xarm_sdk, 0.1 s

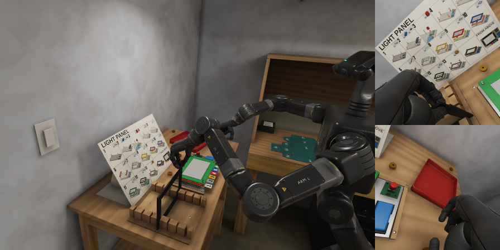R 525 -159 121, 1 0 -100, 97 -25 1, 18, tips 17 24 107, 17 70 107, 6 43 74, -10 41 66, -22 39 59. L 572 292 172, 0 0 -100, -99 -11 0, 0, tips 15 -39 124, 22 -54 125, 4 -54 126, -12 -48 122, -27 -49 109. Base. Camera 217 967 656, 41 -83 -37, -88 -47 6
right.set_servo_cartesian([524.7, -159.5, 120.6, 179.7, 0.1, 75.4])
right.set_gripper_position(157)
right.move_thumb(16.9, 23.8, 106.7)
right.move_index(16.9, 69.9, 107.4)
right.move_middle(6.5, 43.3, 73.7)
right.move_ring(-9.7, 40.6, 65.9)
right.move_little(-21.6, 39.4, 59.3)
left.set_servo_cartesian([572.5, 291.7, 171.7, 179.7, 0.1, -83.5])
left.set_gripper_position(0)
left.move_thumb(15.4, -38.9, 123.6)
left.move_index(21.6, -53.6, 125.4)
left.move_middle(4.3, -54.0, 125.5)
left.move_ring(-12.3, -47.5, 121.9)
left.move_little(-27.2, -49.3, 109.3)
base.move(0.0, 0.0, 0.0)

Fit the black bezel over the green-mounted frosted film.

right.set_servo_cartesian([524.6, -159.5, 120.6, 179.7, 0.1, 75.4])
right.set_gripper_position(161)
right.move_thumb(17.1, 24.0, 106.7)
right.move_index(16.5, 69.9, 107.3)
right.move_middle(6.5, 43.8, 73.4)
right.move_ring(-9.7, 40.6, 65.3)
right.move_little(-21.4, 39.4, 59.3)
left.set_servo_cartesian([572.4, 291.9, 201.6, 180.0, 0.1, -83.5])
left.move_thumb(17.2, -57.4, 116.7)
left.move_index(20.2, -41.5, 120.5)
left.move_middle(4.6, -47.0, 122.4)
left.move_ring(-12.3, -47.4, 121.9)
left.move_little(-27.1, -49.2, 109.3)
base.move(0.1, -0.2, 0.0)
